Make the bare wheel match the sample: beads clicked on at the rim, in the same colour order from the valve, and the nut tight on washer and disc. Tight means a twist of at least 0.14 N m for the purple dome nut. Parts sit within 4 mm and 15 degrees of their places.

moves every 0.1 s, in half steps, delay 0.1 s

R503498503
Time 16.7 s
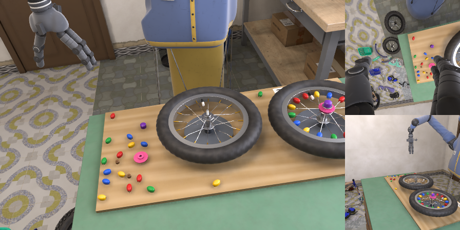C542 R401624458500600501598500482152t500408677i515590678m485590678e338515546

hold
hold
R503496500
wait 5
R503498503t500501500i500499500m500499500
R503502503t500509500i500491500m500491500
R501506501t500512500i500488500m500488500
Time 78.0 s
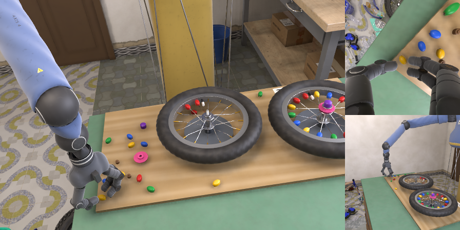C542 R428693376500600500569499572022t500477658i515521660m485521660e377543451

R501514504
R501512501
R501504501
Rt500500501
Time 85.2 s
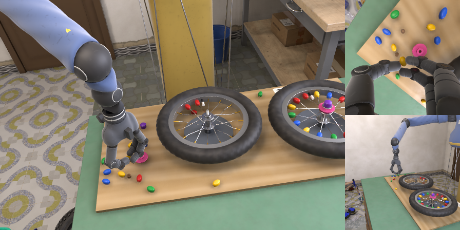C542 R451678402501600499565500576002t500485659i515516661m485503658e371537453

R573462577501506499500e513496491
R570464576501506499500e513498491
R572464578501508499500t500505498i500492496e519500488
R572472578501508499500e525506485
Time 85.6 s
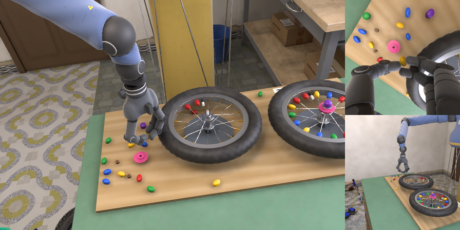C542 R465671417502600499569500573002t500485659i515516661m485503658e373535452

R573482579501508499500e532510481
R573498579501506499500e540518479
R572508578500506500500
R565512571500506500500
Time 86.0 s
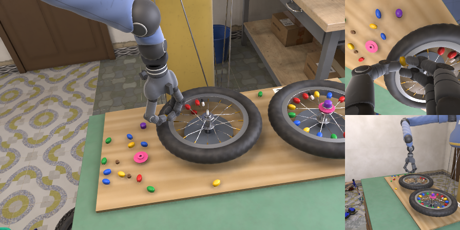C542 R478669432502600498572499569001t500485659i515516661m485503658e380537448

R556512560501506499500
R543508547501504499500
R531506537501504499500
R519500521
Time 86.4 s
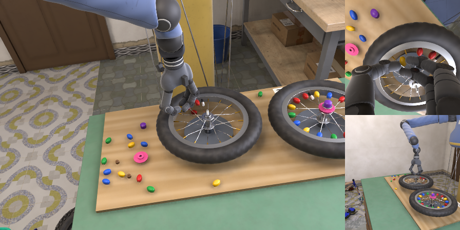C542 R491672445502600499575499566001t500485659i515516661m485503658e389542444

hold
hold
hold
R496502504499496501500
R490506507498494504500
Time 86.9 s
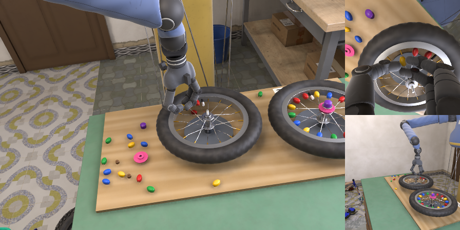C542 R492672447503600499576498565001t500485659i515516661m485503658e390543444

R488512508498494504500
R491514505498496504500e504504499
R496516504e504504499
R500516503
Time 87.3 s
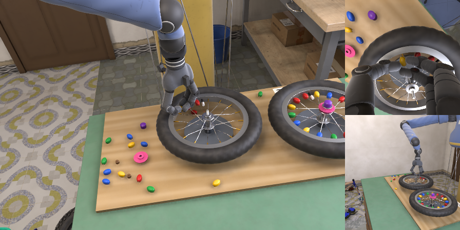C542 R490674448500600498573501568001t500485659i515516661m485503658e391544443

R503516503
R503514503
R501508501
hold
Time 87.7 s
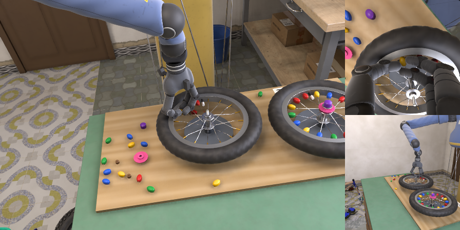C542 R490678448500600498573501569001t500485659i515516661m485503658e392546443

hold
R500492503
R500486503
R501488501
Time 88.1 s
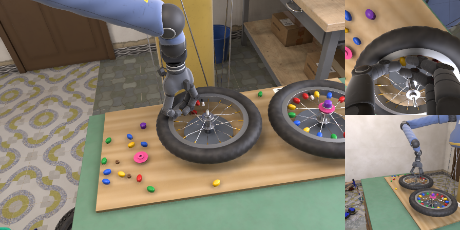C542 R489678448500600498573502569001t500485659i515516661m485503658e392546443

hold
hold
R501500501
R501504501
R501506501
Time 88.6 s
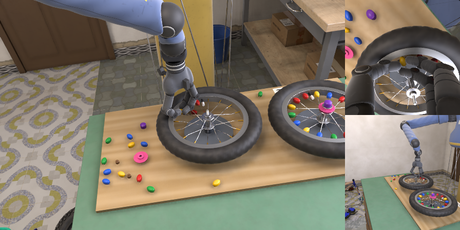C542 R489677447500600498573501568001t500485659i515516661m485503658e392545443

R501506501
hold
hold
R501494501
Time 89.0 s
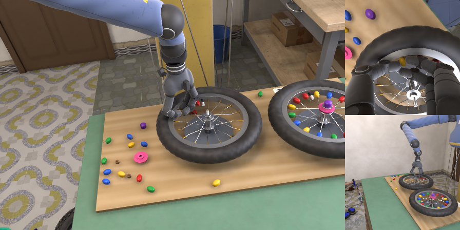C542 R489678447500600498573501568002t500485659i515515661m485503658e392546443

R501488501
R501488501
hold
hold
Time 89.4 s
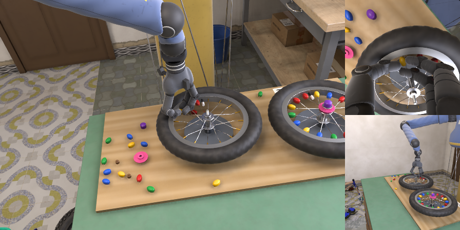C542 R489677447500600498573501568002t500485659i515515661m485503658e391545443

hold
R504502504500500503500
R504506507
R503506506
R501504504
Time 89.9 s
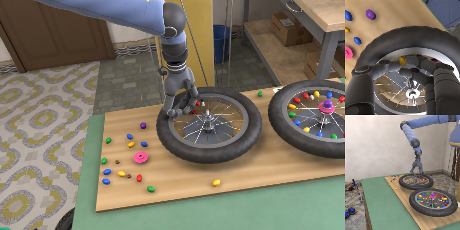C542 R490678448499600498573502568002t500485659i515515661m485503658e393546443

R501502501
hold
hold
Rt500502499i500496498
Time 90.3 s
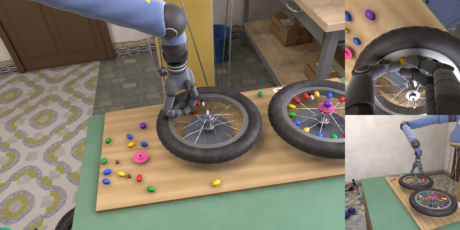C542 R490679448499600498573502568002t500485659i515515661m485503658e393547443

Rt500500501i500499500
Rt500498500i500502500m500502500
Rt500497500i500503500m500503500
Rt500495500i500505500m500505500
Rt500493501i500505500m500511501
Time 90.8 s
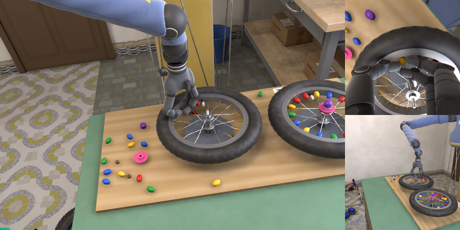C542 R490679448499600498573503568003t500485659i515517661m485504658e393547443

Rt500493500i500503499m500511501
Rm500509501
Rm500505501
hold
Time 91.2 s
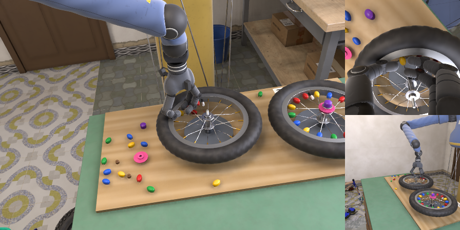C542 R490679448499600498573502569016t500479658i515520660m485515659e393547443

R501494501500496497500
R501488501497492494500t500498502m500501501
R503486500498488491500i500499500
R504488499498486491500t500503500i500498500
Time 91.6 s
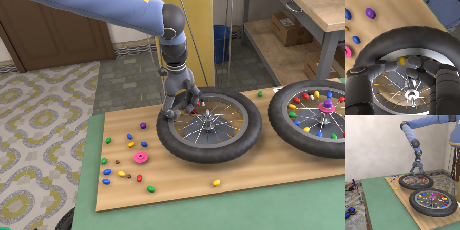C542 R490678448501600497571501571020t500477659i515521660m485518660e391546444

R506492500499490493500
R504496502
hold
Rt500501500
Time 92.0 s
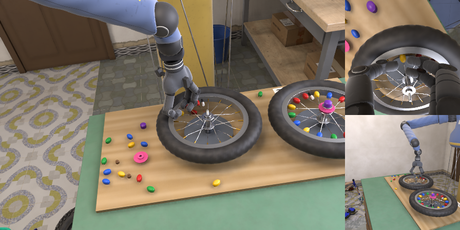C542 R491677447505600497566499575016t500480659i515519660m485518660e388546445

Rt500505500i500495500m500495500
hold
Rt500504500i500495500m500495500
Rt500504500i500495500m500495500
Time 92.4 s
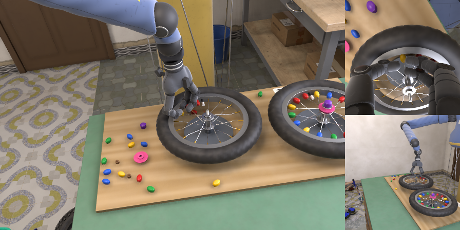C542 R491677447506600497566499575008t500484659i515515660m485514660e387546445

Ri500495500m500495500
Rt500504500i500495500m500495500
Rt500504500i500495500m500496500
Rt500504500
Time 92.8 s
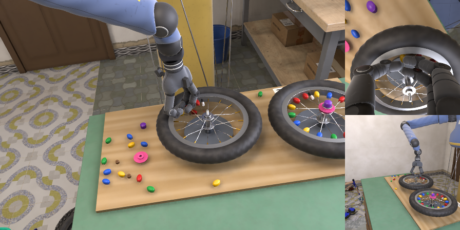C542 R491677447506600497566499575000t500488659i515509660m485509660e387546445

R503502503t500501499i500499500m500498499
R503510503t500503498i500498499m500497498
R500516503t500504497i500496498m500496498e503504500
R500518503e501508501
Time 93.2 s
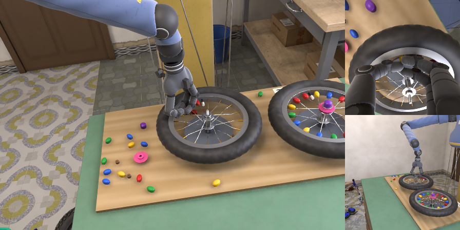C542 R491678448506600497566499575000t500491657i515506658m485506659e388547446

R499520501500498500500
R499520501i500498501
hold
R499518501500500500500
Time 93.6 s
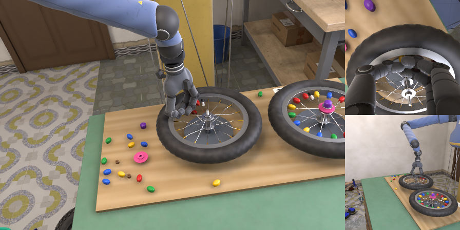C542 R491679448505600497565499576000t500493655i515506656m485505659e388547445

hold
hold
R497498500t500500502i500499503m500500499
R496480496t500494503i500505504m500506501
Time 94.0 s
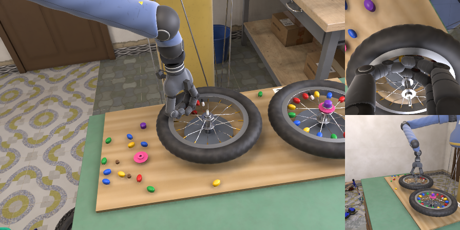C542 R491679448505600498566498576000t500493655i515506656m485505659e389547445

R488468475t500487503i500512503m500513501
R481460453500500500500t500485503i500514501m500513500
R472466428501502501500t500490501m500511501e480466505
R467476411e486466502
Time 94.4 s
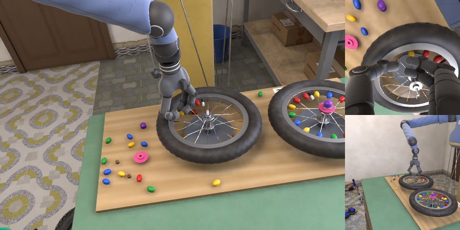C542 R488673440505600498566498575015t500480659i515518660m485517659e385543446

R463484401500500503500
R462488399500500503500
R462492399500502503500
R462498402501502504500
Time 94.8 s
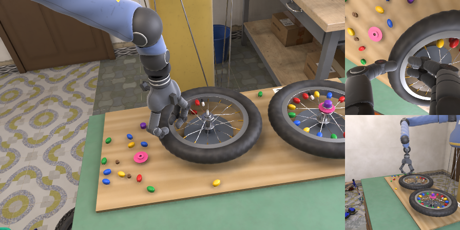C542 R480671419504600499566499575021t500477659i515521660m485521660e383537446

R463506404
R466516404e522500488
R467534411500502503500
R469548419
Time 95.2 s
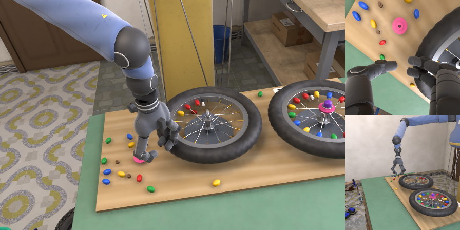C542 R472674398502600500567498575021t500477659i515521660m485521660e385536445

R474556434
R478552447497500503500
R485542460
R490530471
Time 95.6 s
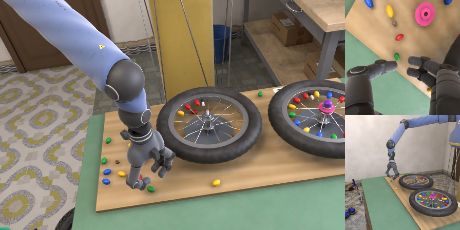C542 R467685384501600501567499574021t500477659i515521660m485521660e392541442

R496514487
R500502497
hold
hold
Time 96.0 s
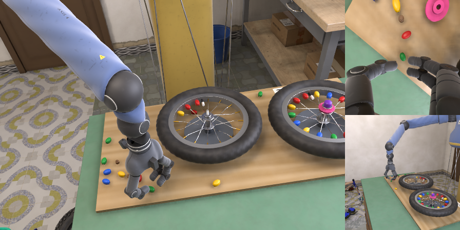C542 R466688381500600500567500574021t500477659i515521660m485521660e395544442

R498504504500506500500
R497512506500510500500
R497516506500508500500
R498514504500506500500
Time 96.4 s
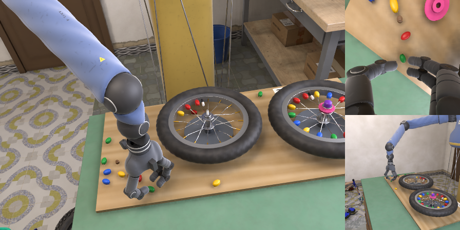C542 R465690381500600500570500571021t500477659i515521660m485521660e395545442

R500512503
R501512501
R501510501
R501506501
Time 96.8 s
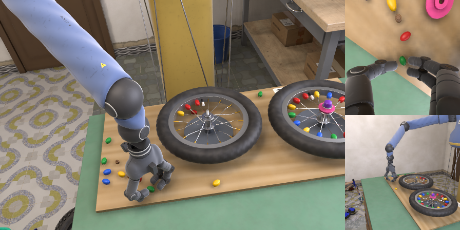C542 R465694381500600500572499570021t500477659i515521660m485521660e396547442

R503502503
hold
Rt500506500i500496501m500495500
R500496503i500495500
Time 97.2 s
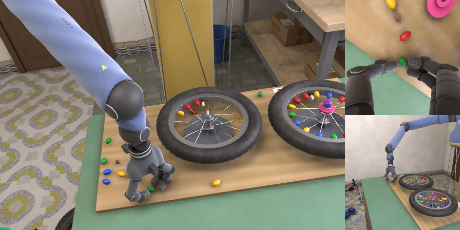C542 R465695381500600500572499570021t500477659i515521660m485521660e396548442

Rt500506500i500495500m500495500
Rt500504500i500495500m500495500
Rt500503500i500495500m500495500
Rt500503500i500495500m500495500
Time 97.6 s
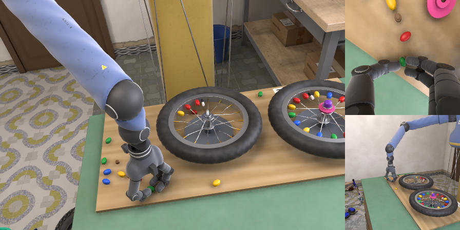C542 R465695381500600500572500570008t500484659i515515660m485514660e396548442

Rt500499499i500500499m500495499
Rm500495500
Rt500502498i500497498m500499499
Rt500504498i500496499m500500499
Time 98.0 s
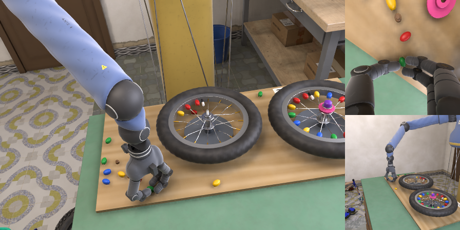C542 R465695381500600500572500570006t500484659i515515660m485509660e396548442

Rt500506497i500494498m500499498
hold
hold
R503484503
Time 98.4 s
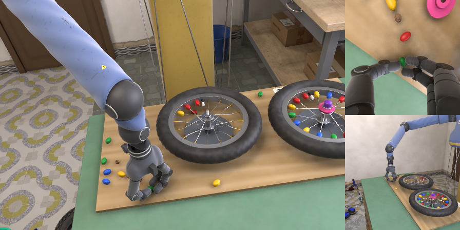C542 R465694381500600500572500570005t500484658i515515661m485508658e396548442

R505468509499498501500t500505498e496482498
R512450525499496501500e489472500
R520440542500494500500e479470503
R526430558500490500500e473468506
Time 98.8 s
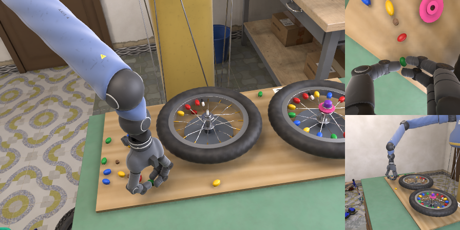C542 R466688385500600500570500571004t500485659i515515661m485508658e394544442

R533426571501488499500e471464507
R538430582501486499500
R542440592501486499500
R545456600501484499500
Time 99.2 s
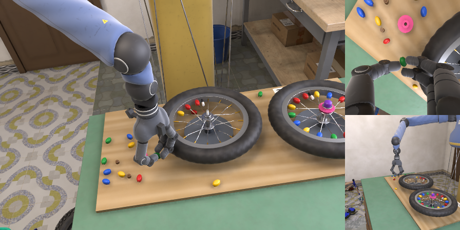C542 R472675397501600499565500576004t500485659i515516661m485508658e387537444

R548468602501482499500
R548488605501482499500e506502497
R547504604501482499500i500492496e516508494
R544512595501484499500
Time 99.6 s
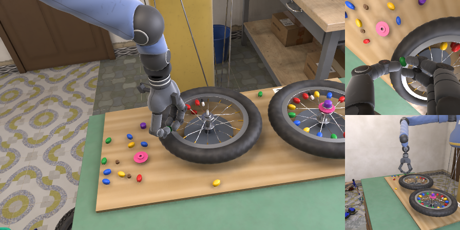C542 R482669421502600499554500584004t500485659i515515661m485508658e385535445

R539512584501486499500
R530510565501490499500
R522506548501492499500
R513502529
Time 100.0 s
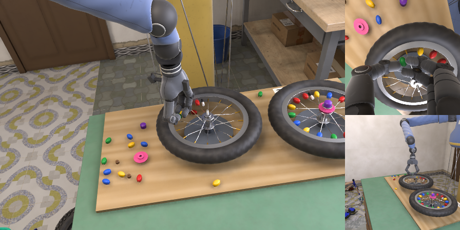C542 R489671436503600499546499589004t500485659i515515661m485508658e389538443

hold
hold
hold
R494502503497504503500
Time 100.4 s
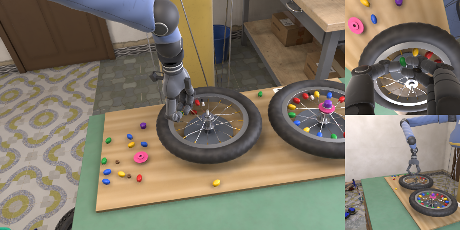C542 R490672439503600500545499589004t500485659i515515661m485508658e389539443

R489506502496508504500
R489512502496508504500
R491514502496506504500
R496516504
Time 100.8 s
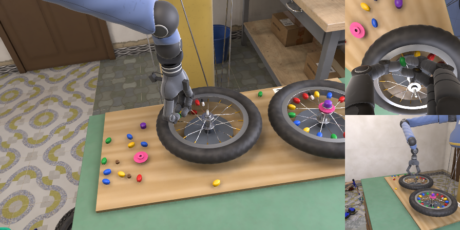C542 R487674438501600497549502587004t500485659i515515661m485508658e389540443

R500518503
R501518501
R501514501
R501506504
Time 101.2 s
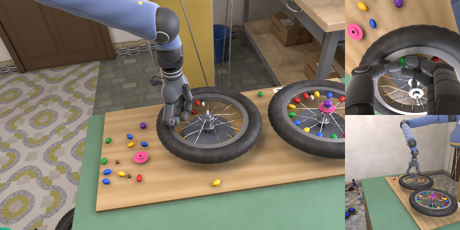C542 R487678438500600496549503587004t500485659i515515661m485508658e390543443

hold
hold
R501494501e497494500
R501488501e497492500
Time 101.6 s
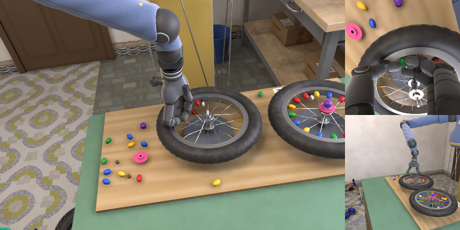C542 R487678439500600496549503587004t500485659i515515661m485508658e390543443

R501488501e493492501
hold
hold
hold
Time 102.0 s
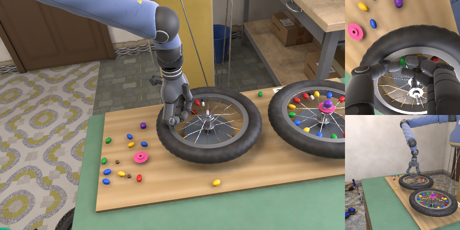C542 R487677438500600496549503587004t500485659i515515661m485508658e390542443

R501500501501496499500t500503498i500492495
R501504499503492497500
R500506500
R501504501
hold
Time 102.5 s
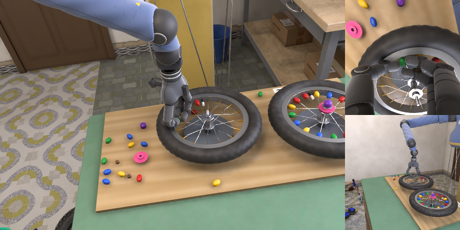C542 R487678438502600498546501589004t500484659i515515660m485508658e389542444

hold
R501494504
R501488504
hold
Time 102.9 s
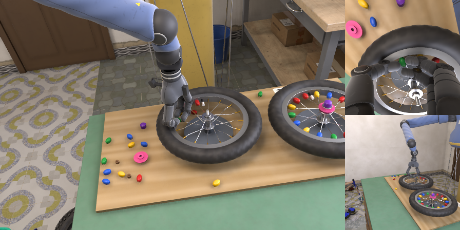C542 R487678438502600497546502589005t500484659i515515660m485508658e389542444

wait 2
R501496501
hold
R501502504499500501500
R502506509499502501500
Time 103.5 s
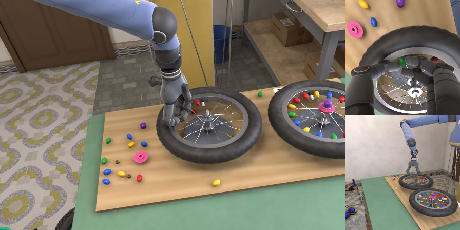C542 R487677438502600498546501589005t500484659i515515660m485508658e389541444

R502506509499502501500
R503504503
hold
R501500501
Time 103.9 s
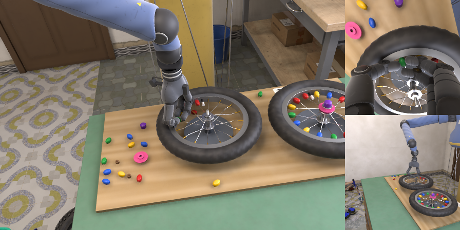C542 R487678439501600497547502588005t500484659i515515660m485508658e390543444

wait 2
Rt500502499i500496498
Rt500500501i500499500
Rt500498500i500502500m500502500
Rt500497500i500503500m500503500
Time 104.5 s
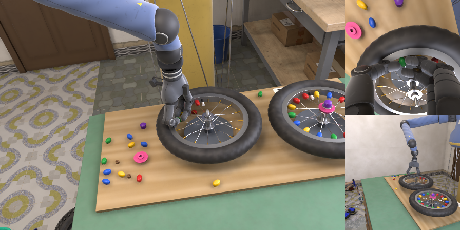C542 R487678439501600497547503588005t500484659i515515660m485508658e390543443

Rt500495500i500505500m500505500
Ri500502500
Rt500495501
Rt500495501
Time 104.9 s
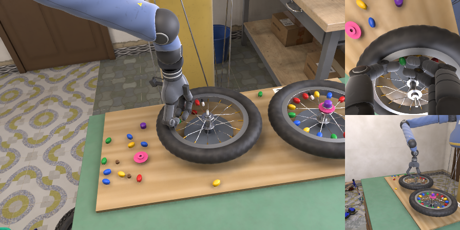C542 R487679439501600497547503588011t500482658i515519661m485512658e390543443

R501496501501494499500t500495502
R503490500502486496500t500495502
R506488500502480493500t500496502
R507490502503478492500t500500501m500503501
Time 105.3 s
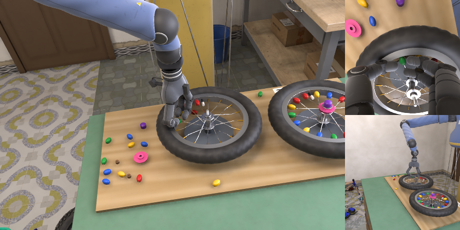C542 R487678439501600497544502590014t500479658i515518660m485513658e389542444

R506494503503482494500t500503500m500504501
R503496500t500504499m500504501
Rm500503501
hold
